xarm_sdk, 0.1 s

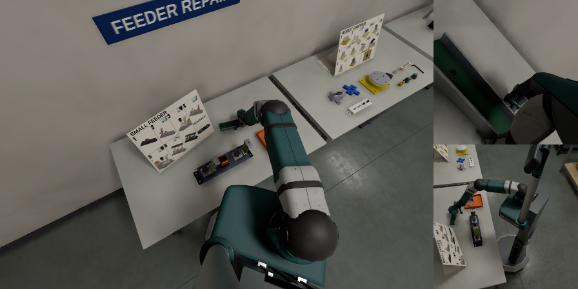R 654 242 869, 9 -14 -99, 83 56 0, 44, tips 15 16 125, 21 74 125, 4 75 125. Base. Head 19 65. Camera -2 193 1866, 41 14 -90, 32 -95 0
arm.set_servo_cartesian([654.2, 242.2, 869.3, 180.0, 9.7, 124.2])
arm.set_gripper_position(388)
arm.move_thumb(15.2, 15.6, 124.5)
arm.move_index(20.6, 74.3, 125.5)
arm.move_middle(4.3, 74.5, 125.4)
base.move(0.0, 0.0, 0.0)
head.move(18.7, 64.7)

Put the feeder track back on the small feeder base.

arm.set_servo_cartesian([654.3, 242.4, 883.2, 180.0, 9.7, 124.2])
arm.set_gripper_position(255)
arm.move_thumb(18.1, 47.3, 115.5)
arm.move_index(20.0, 52.4, 119.5)
arm.move_middle(4.9, 60.7, 121.5)
base.move(0.1, 0.0, 0.0)
